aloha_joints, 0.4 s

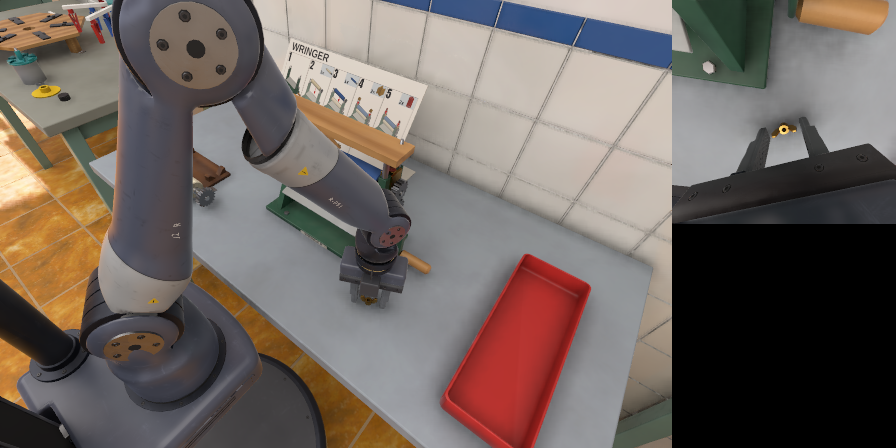R joints 31 31 109 0 40 -56, 365 -182 17, 0 0 -100, 43 -90 0, 44. Torso joints 393. Camera 42 -352 607, 54 43 -73, 63 -77 2
[0.539, 0.537, 1.902, -0.001, 0.699, -0.985, 0.40, 0.393]

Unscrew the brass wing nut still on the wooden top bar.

[0.533, 0.390, 1.858, -0.001, 0.889, -0.945, 0.40, 0.393]
